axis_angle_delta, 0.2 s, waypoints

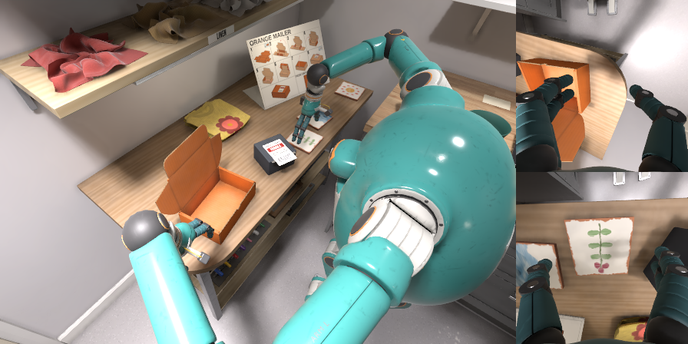R 362 -297 867, 0 0 -100, 11 99 0, 126, tips 0 -82 142, 12 80 143, -12 80 143. L 390 354 944, 1 -34 -94, 0 94 -34, 82, tips 0 50 146, 12 -49 147, -12 -50 147. Base. Camera 118 538 1582, 32 -57 -76, -87 -50 2

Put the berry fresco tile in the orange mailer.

right position: 0.4 0.2 -3.7; rotation: 0.28 -0.26 0.92 0.9; thumb: 0.0 -0.1 0.0; index: 0.0 0.0 0.0; middle: 0.0 0.0 0.0
left position: -0.1 0.0 0.0; gripper: 8.1; thumb: 0.0 0.0 0.0; index: 0.0 0.0 0.0; middle: 0.0 0.0 -0.1
base: 0.0 0.0 0.0
